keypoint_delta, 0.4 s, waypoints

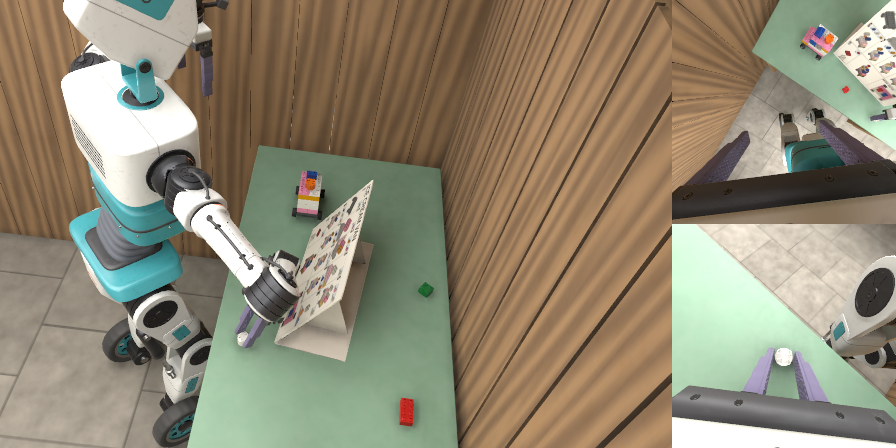R -85 1419 882, -35 91 -22, -53 0 85, 36. L -265 987 1386, 0 100 0, 61 0 -79, 128. Base. Camera 2182, 8 74 67, 99 -11 0

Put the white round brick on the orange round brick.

R500495500481499531518499471 L500500500 B500500500
